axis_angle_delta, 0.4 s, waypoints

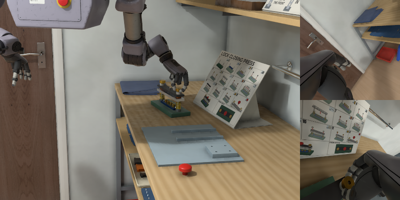R 541 -319 126, -1 0 -100, -37 -93 0, 22, tips 14 28 124, 22 66 125, 5 64 125, -12 43 56, -28 40 51. L 319 340 174, 0 0 -100, -100 0 0, 96, tips 15 12 123, 26 -105 124, 5 -106 125, -16 -106 122, -40 -102 103. Base. Camera -1298 -578 589, 94 20 -27, 21 -98 1

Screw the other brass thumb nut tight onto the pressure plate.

right position: 0.1 0.0 0.3; rotation: -0.05 0.04 -1.00 5.8; gripper: 0.7; thumb: 0.2 0.8 -0.2; index: 0.0 -0.4 -0.1; middle: 0.0 -0.4 -0.1; ring: 0.0 0.0 0.0; little: 0.0 0.0 0.0
left position: 0.1 0.0 0.0; thumb: 0.0 0.0 0.0
base: 0.0 0.0 0.0
